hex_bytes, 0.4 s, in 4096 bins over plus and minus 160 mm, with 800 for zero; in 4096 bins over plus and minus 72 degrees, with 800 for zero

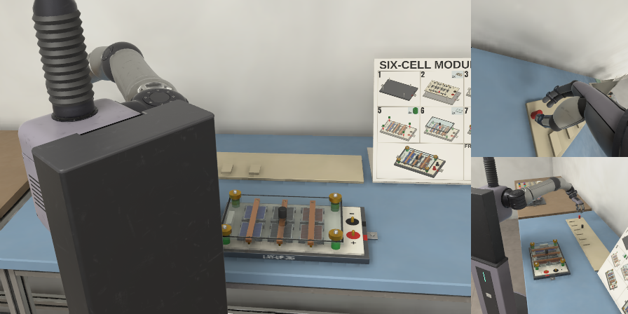R -377 630 1420, 3 100 1, 89 -3 45, 23, tips 13 22 105, 20 57 106, 5 57 105, -9 34 55. Base. Camera 694, -2 45 89, 100 5 0

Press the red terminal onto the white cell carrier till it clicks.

78483D8F6800800800B77800800800800800800800800800800800800800800800
